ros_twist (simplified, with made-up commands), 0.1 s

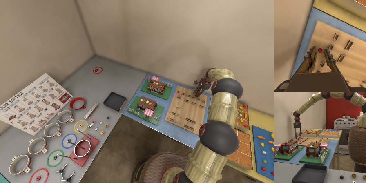R 773 -233 44, 0 0 -100, -98 -18 0, 30. Base. Camera 53 203 935, 57 12 -81, 21 -98 0

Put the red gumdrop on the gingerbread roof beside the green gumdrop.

twist: {linear: {x: 0.000, y: -0.002, z: -0.012}, angular: {x: 0.00, y: 0.00, z: 0.00}}
gripper: {position: 0.030}
cmd_vel: {linear: {x: 0.000, y: 0.000}, angular: {z: 0.00}}
